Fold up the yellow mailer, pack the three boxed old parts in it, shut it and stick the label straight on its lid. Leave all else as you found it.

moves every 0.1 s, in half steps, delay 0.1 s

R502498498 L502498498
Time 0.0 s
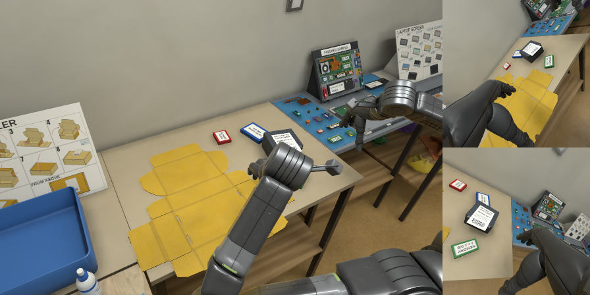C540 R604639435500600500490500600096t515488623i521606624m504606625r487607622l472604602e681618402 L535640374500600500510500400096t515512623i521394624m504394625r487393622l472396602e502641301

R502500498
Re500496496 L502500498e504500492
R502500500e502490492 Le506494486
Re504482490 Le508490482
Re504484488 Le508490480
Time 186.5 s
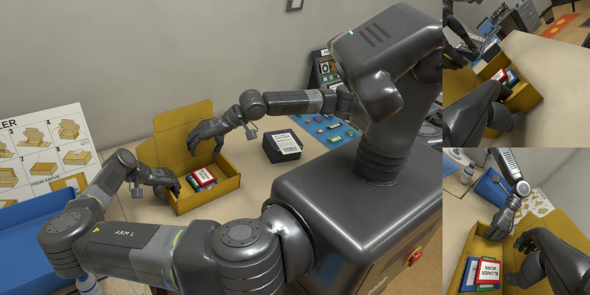C540 R490655430475597505404476486051t515514625i521579625m504579625r487579622l472581609e602617447 L463688407508600504411509456004t516462623i521443625m504443625r488445621l473445609e438621325

R504456504486534516500t500505500i500496500m500497500
R504456504486534518500t500497500i500501500m500499500
R502458504486534516500t500498500m500501500
R502458504486534516500m500501500
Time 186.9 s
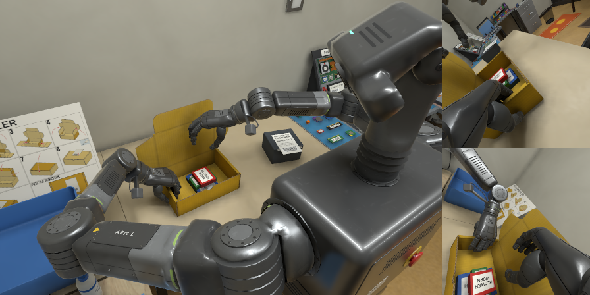C540 R490646430464593504407464512045t515517625i521576625m504577625r487579622l472581609e605621446 L463688408508600504411509456004t516462623i521443625m504443625r488445621l473445609e438621325

R502458504486534516500m500501500
R502456504488534516500
R502456504488534516500
R500458504486534516500
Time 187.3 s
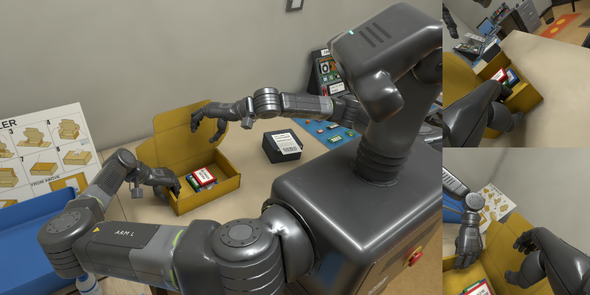C540 R489637432455589505418457538048t515515625i521578625m504578625r487579622l472581609e604626444 L463688408508600504411509456004t516462623i521443625m504443625r488445621l473445609e438621325

R500458506486534516500
R498458506488532516500
R498458508488532516500
R496458508486534516500e464504494
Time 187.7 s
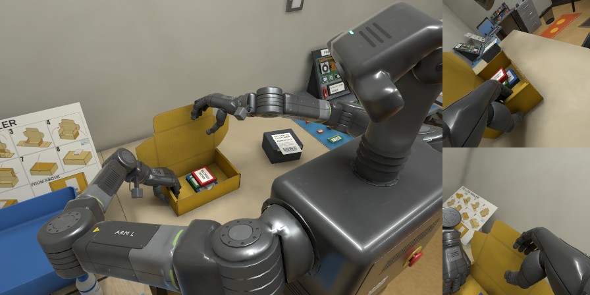C540 R489628433447584508435453559048t515515625i521578625m504578625r487579622l472581609e598629442 L463688408508600504411509456004t516462623i521443625m504443625r488445621l473445609e438621325

R494460510488530514500
R492460514494520510500
R488464518498510504500
R484470522
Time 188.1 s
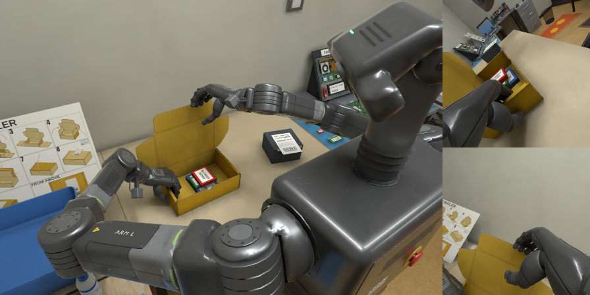C540 R487621436441580512450453573048t515515625i521578625m504578625r487579622l472581609e593629442 L463688408508600504411509456004t516462623i521443625m504443625r488445621l473445609e438621325

R478480524
R476492526
R480500520
R490502510
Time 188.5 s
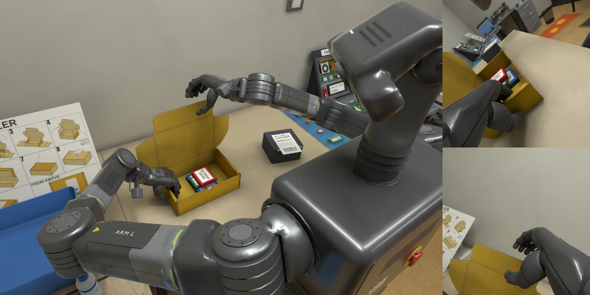C540 R482618441442580513451453574048t515515625i521578625m504578625r487579622l472581609e589626442 L463688408508600504411509456004t516462623i521443625m504443625r488445621l473445609e438621325

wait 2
R504498500
hold
R498504502t500505500i500495500m500495500r500495500l500496500 Lt501473487i498522490m500505498r501505498l500501500
R486518502 Lt502471486i498523489m500506498
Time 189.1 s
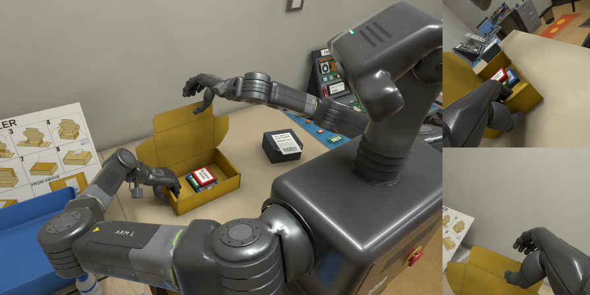C540 R481618442441580513451453573048t515515625i521578625m504578625r487579622l472581609e588626442 L463688408508600504411509456004t516462623i521443625m504443625r488445621l473445609e438621325

R478530504t500505500i500495500m500495500r500495500l500496500 Lt502469485i498524489m500507498r501506497
R474534506i500499500m500499500r500496500l500496500e488512492 Li496524488r500505498l500501500
R478532504t501511498i500494499m500497499r500494500l500493500 L502498498
R484522504t500504500i500496500m500496500r500496500l500497500
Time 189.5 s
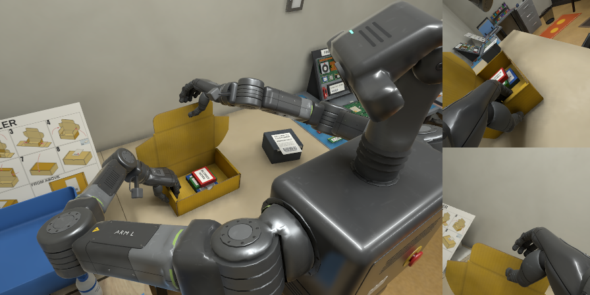C540 R476624443442580513451453573038t515521625i521573625m504573625r487573622l472576609e586629440 L463688408508600504411509456003t516462623i521443626m503444626r488446621l472446609e438621325

R492512502t500507500i500491500m500490500r500492500l500494500
R498504500t499508501i500490501m500489501l500490500
Rt500506499i500497500m500499500l500494500
R504498498t502521494i500490497m500496498r500494500l500493500
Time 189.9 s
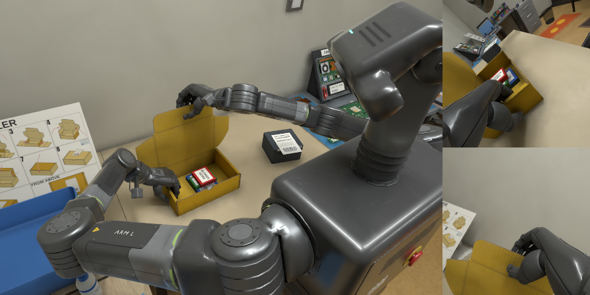C540 R474627444442580513451453574018t515530625i521563626m504563626r487565622l472566610e585630439 L463688408508600504411509456003t516462623i522443626m503444626r488446621l472446609e438621325

R504498496t500501500i500497500m500496500
Rt500505499i500495499m500496500
Rt501513495i499491497m500495499r500496500l500496500
Rt504530485i499482492m500491496r500495500l500495500
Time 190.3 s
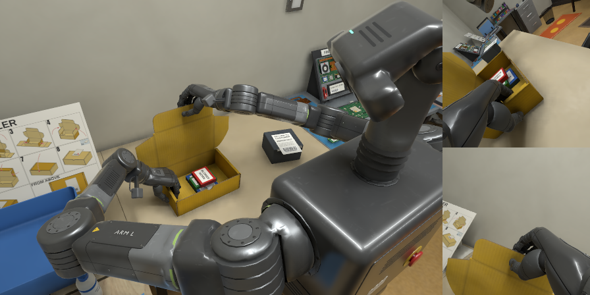C540 R474627443441580513451453574007t516538623i521558625m504560625r487560622l472562610e585630439 L463688408508600504411509456003t516462623i522443626m503444626r488446621l472446609e438621325

Rt504529485i499482493
R504496498t503524487i499481492l501497500
R510498490510500508500t503524487i499479491m501495498r500498500l501498500
R518502480522502516500i500478490m501493497r500498500l500498500
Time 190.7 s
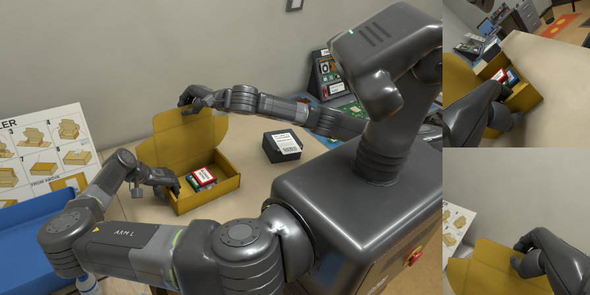C540 R474627443441580513451452573000t516544621i518557625m504556623r487555622l472557610e586631439 L463688408508600504411509456003t516462623i522443626m503444626r488446621l472446609e438621324

R522506474530500520500
R522510472530500520500t502524487i501477490r500498500l500497499e530540486
R520516474530500520500e528542482 Lt502469484i498525488m501507496r501506497
R518522476530500520500e528546478
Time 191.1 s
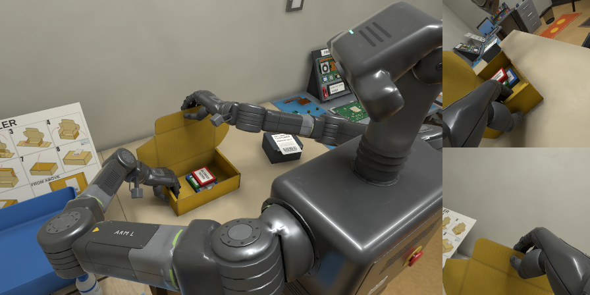C540 R477628438431567528459433562000t517544621i520557625m505555623r487553622l472555609e592639436 L463688408508600504411509456003t516462623i522443626m503444626r488446621l472446609e438621325

R516530480530502520500e528550472
R514538484530502518500e528548470
R510544488530502518500e526548468
R508550494528502518500t500522489i500476489m500492497r501496498
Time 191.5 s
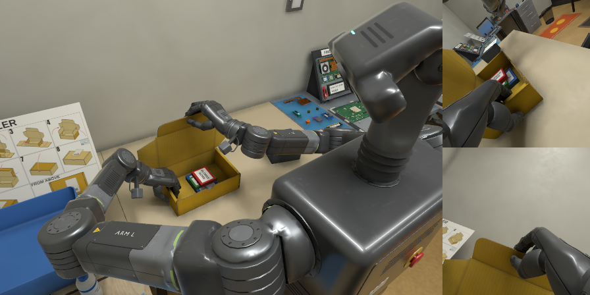C540 R480630434423551539469417547000t517546620i519557625m505556623r487553622l472555609e596646432 L463688407508600504411509456003t515461623i519443626m503444626r488446621l472446609e438621325

R504554498528502518500t502524487i500479491m500492497r501496498
R502558500528500518500
R500554502528500518500r501492496
R498548502526500518500t501522489i491483492m500494497r501493497
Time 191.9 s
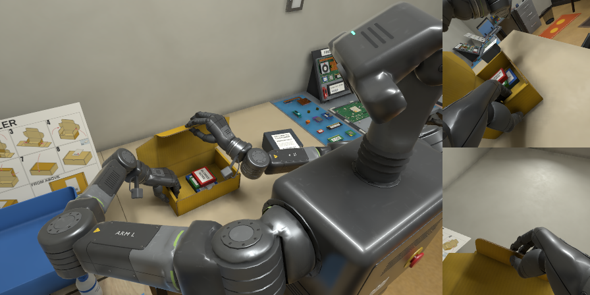C540 R481638433417527549483405525000t518543622i530555625m504556624r487556623l473556609e601655425 L463688407508600504411509456003t515462623i519443625m503444626r488446621l472446609e438621325

R496540504522500516500t501510495i494496498m500498499r500497499l500499500
R498530504516500510500t501502499i500503501m500501500r500499500l500501500
R500516500t501501499i502503501m500501500r500499500l500501500
R504504496496498500500t501501499i502503500m500501500r501499499l500502500 Lt502475488i501520491m501506497r500504498l500501500
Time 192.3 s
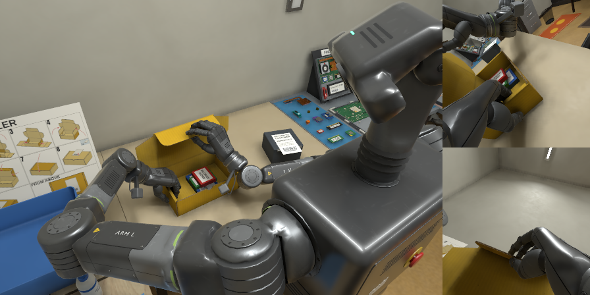C540 R481642433416510553493401509002t517541622i527556625m504559625r486560624l473557610e600657423 L463688407508600504411509456003t515462623i519443625m503444626r488446621l472446609e438621325

R506496492492498498500t501500499i501503500m500501500r501500499l500502500 Lt501490496i501508497m500502499r500501499l500501500
R506492492t500495500i500506499m500504499r501505499l500508500 Lt500501500i501500500m500499500r500499500l500499500
R506490492494500496500t499486502i497509500m500510500r500509498l500513499 Lt500501500i502498500l500498500
R506490492494500496500i495508500m500510500r501509497 Lt500501500i500498500m500498500r500498500
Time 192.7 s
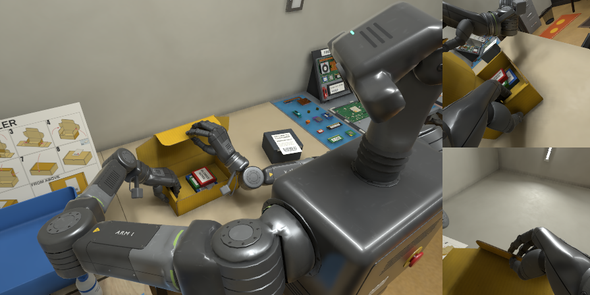C540 R481641432415512552492401511006t517541622i528560625m504561625r487562624l473561610e601657423 L463688407508600504411509456005t515463623i519442626m503443626r488445621l472446609e438621325

R516484478t499490502i495505500m501509500l500505499e510500500 Lt500502500i500498500m500498500r500497500l500497500
R526474462498502498500t499495501i494501500m500503500r500501499e514502498 L502496498t500505500i500495500m500494500r500494500l500494500
R528462460494504494500t499494500i495504499m500502500r500502500l500503500 L504470496t500509500i501491499m500492499r500490500l500490500
R522450468488508488500t499495500i496504499m500499500 L504440494t500507501i502493500
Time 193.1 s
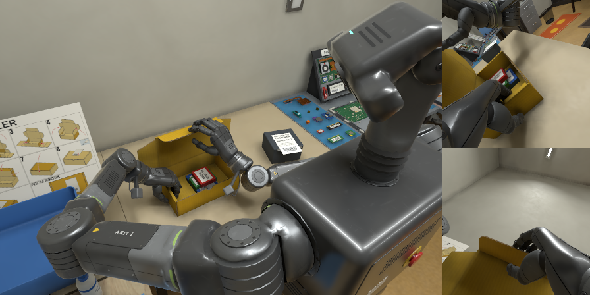C540 R484639428416516552490401514029t516527624i523570626m504572625r488571621l473571609e603657423 L463688407508600504411509456011t515466623i519439626m503440626r488442621l472442609e438621325

R508442490484512482500i498502499r500502501 L498418490498496500500i502497500l500492500
R496436508480514478500i501500500e454484512 L490412484496490500500
R484438522478516474500e438472520 L466424468494482502500
R480442528478516472500e428464520 L442442450492474502500
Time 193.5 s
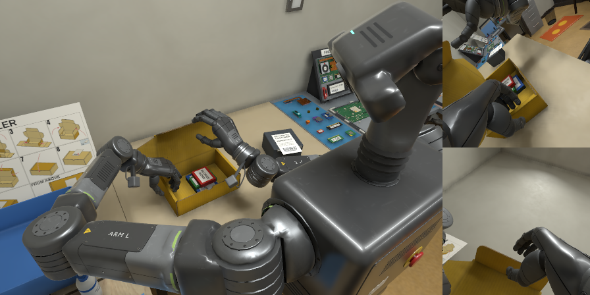C540 R486628425423531555480405526035t515522624i519573625m504571625r488572622l473574609e599657423 L462674405508600503412508453024t515473624i521433625m503434625r488433621l472432609e436615320

R476450534478516472500i501499500e426460518 L426458436490470502500m501500500
R474456540478516474500e424454518 L422464434490470502500
R470468544478516474500 L434474444492474502500
R468480550478516474500 L448480456492480502500
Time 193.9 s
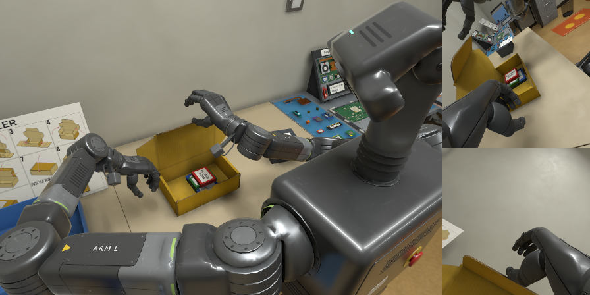C540 R480618433440556556465418545035t515522624i521572625m504571625r488572622l473574609e580647427 L446664392506600498425503434024t515473624i521433625m504434625r488433621l472431609e433607303

R468498550478516474500 L472488474494488502500
R470514548478516474500 L490494490
R474528544478516474500e452466496
R476532540478514474500
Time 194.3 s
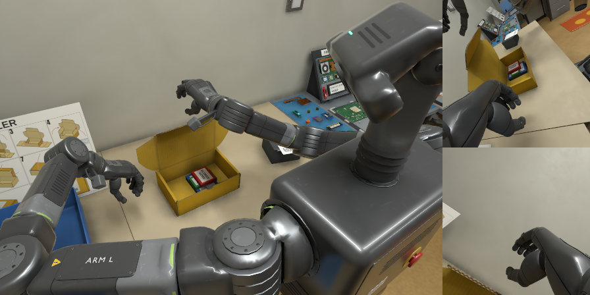C540 R475619442456573552458432559035t515522624i521571625m504571625r488572622l473574609e571641427 L440662387505600495430500429024t515473624i521433625m504434625r488433621l472431609e433606300

R486524522486510484500
R496508506494504494500
hold
R504496500 L504496500
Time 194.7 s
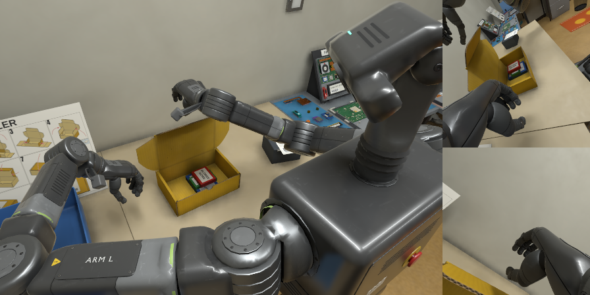C540 R471625447469583547454444569035t515522624i521571625m504571625r488572622l473574609e565637426 L440662387505600495430500429024t515473624i521433625m504434625r488433621l472431609e433606300

hold
hold
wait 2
L504496498
hold
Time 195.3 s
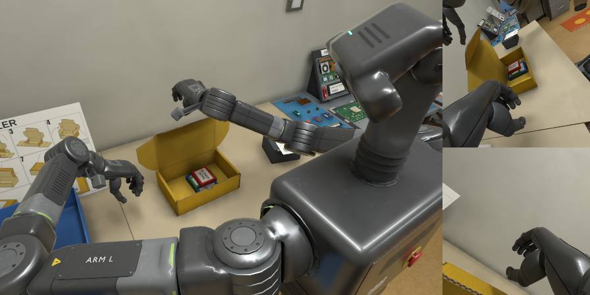C540 R471624447469583547454444569035t515522624i521571625m504571625r488572622l473574609e565637426 L440662387505600495430500429024t515473624i521433625m504434625r488433621l472431609e433606300

hold
hold
R514512486 L500490500502486494500t500505500i500495500m500495500r500495500l501495500
R524526468 L496482498504472486500t500508500i500492500m500492500r500492500l501492500e502494472
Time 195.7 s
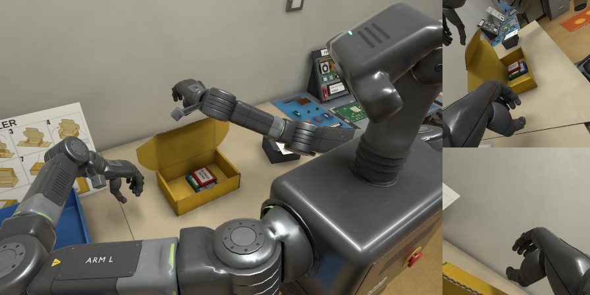C540 R472625446469583547454444569035t515522624i521571625m504571625r488572622l473574609e565638426 L440661387507600495432501427026t515473625i521433625m504433625r488433621l472431609e433606299

R536530448496500498500 L494476498506464482500i500493500e502492466
R544524436494500496500 L496476498506464484500l500496500
R548530430492500494500 L496478500504466484500
R548536430492500494500 L498478502506466482500
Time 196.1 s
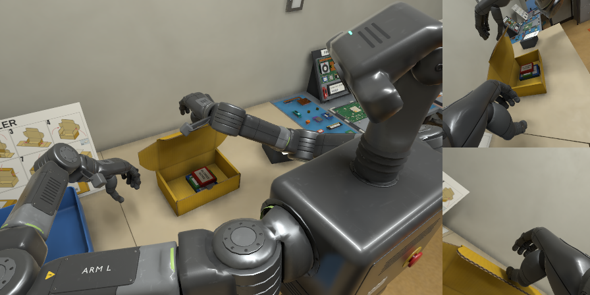C540 R479631436471585544454447571034t515523624i521571625m504571625r488572622l473574609e568643424 L439658387518598502450510414040t515480624i521426625m504426625r488426621l473424609e433605293

R546548432490500494500e514532480 L498478504506464482500
R544556436490500492500t500497501 L498478504506464482500
R540564444490500492500t500496501 L500478506504466482500
R536570450492500494500 L502480506504466484500
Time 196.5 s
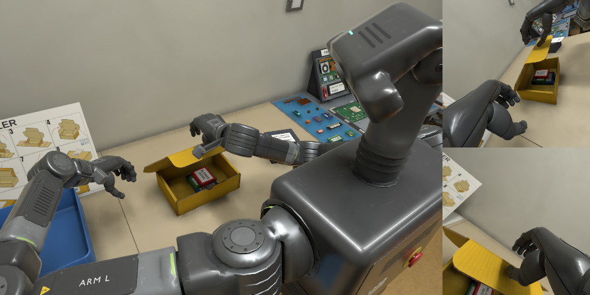C540 R489643421475589538451454574032t515525624i521571625m504571625r488572622l473574609e572652418 L439653389530595512479519404040t515480624i521426625m504426625r488425621l473423609e434604286

R530578458492500494500t500495501 L502482508506464484500
R526580466492500494500e532536476 L502482508506464484500
R520578474492500494500e532530482 L504482510506466482500
R512562484494500496500e524520486 L504482512506466482500
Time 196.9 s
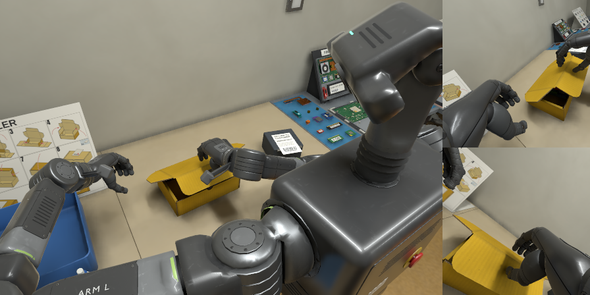C540 R494659413479592533449461577035t515522625i521571625m504571625r488572622l473574609e579660413 L439649391537590525506524403040t515480624i521426625m504426625r488425621l473423609e436603281

R502510500498500500500 L504484512504464482500
R492456514504500502500i500500501 L506486512504464484500
R484418528506500506500 L506486514504466484500
R478408536508500506500t500502499e458458526 L506488514504466482500
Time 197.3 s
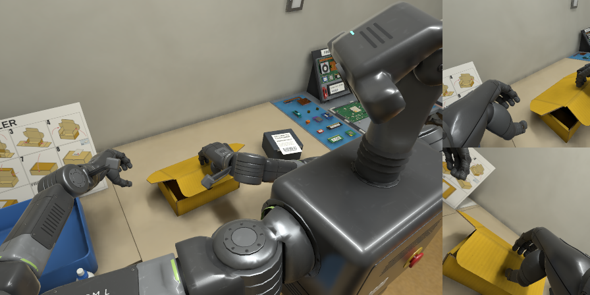C540 R494656414478592534449460576038t515519625i521572625m504571625r488572622l473574609e579659413 L440647393539585535529525408040t515480624i521426625m504426625r488425621l473423609e437602278

R474408544508500506500e458452530 L506488516506464482500
R474414548508500506500t500500499i500502499m500503500r500502500l499502500e466452528 L510488516506464482500
R486426552502500510500i500503500r500503500 L512488516506464482500
R506440554496500514500l500502500 L510488514504464482500
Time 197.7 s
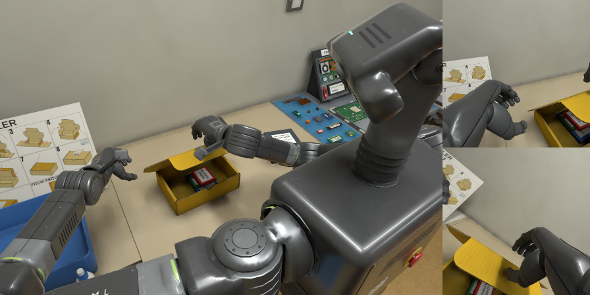C540 R488637424473589538452454574039t515519624i521573625m504573625r488574622l472576609e571649420 L441644397539577550557523421040t515480624i521426625m504426625r488425621l473423609e437601277

R538466554486500518500i500501500 L510490514504466484500
R564488554476500524500 L508488512504470486500
R576502554470500526500 L508492508504482492500
R578506554470500526500e596534504 L504496504502492496500
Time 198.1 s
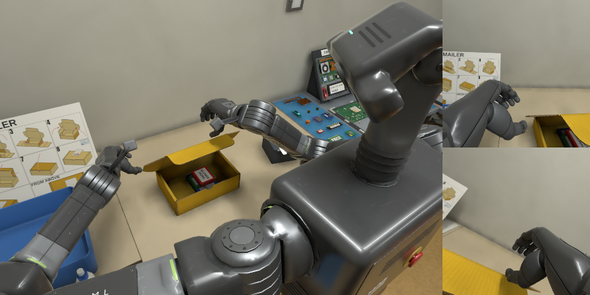C540 R496633434462589527457458580041t515519624i521574625m504574625r488575622l473577609e579651423 L442642400535573559573518434040t515480624i521426625m504426625r488425621l473423609e437603277

R576510552472500526500e598530498
R574514552470502526500e600530490
R574516552470502526500
R572522552470500526500
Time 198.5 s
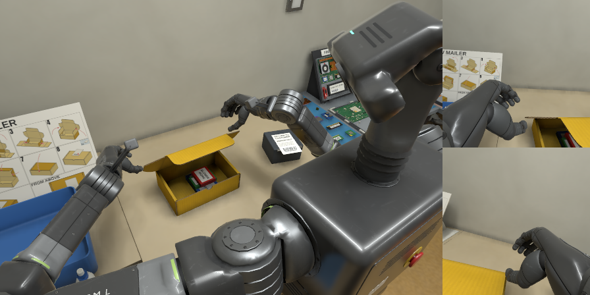C540 R510635444446584508465469588041t515519624i521574625m504574625r488575622l473577609e599658422 L442642400535572560574518435040t515480624i521426625m504426625r488425621l473423609e437603278

R568534548472500528500
R556542540474500526500
R534530524482502516500
hold
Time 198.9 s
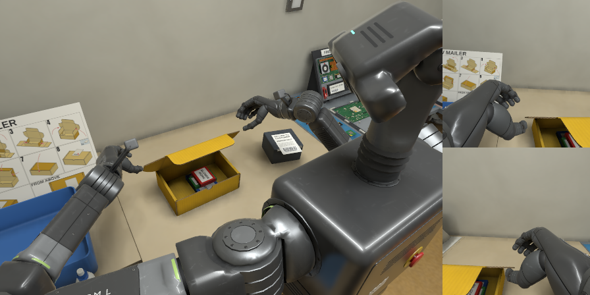C540 R522642453431572492469481593041t515519624i521574625m504574625r488575622l473577609e620663414 L443642400535572560574518435040t515480624i521426625m504426625r488425621l473423609e437603278

L500498500
R500500500
hold
Re516486514
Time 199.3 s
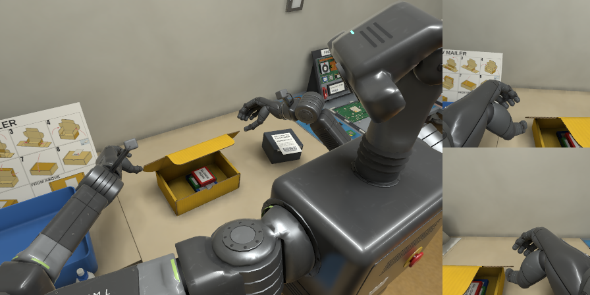C540 R522642453431572492470482594041t515519624i521574625m504574625r488575622l473577609e620663414 L442642400535572560574518435040t515480624i521426625m504426625r488425621l473423609e437603278

R502498500e540464534
Re554446548
Re556436550
Re552432546
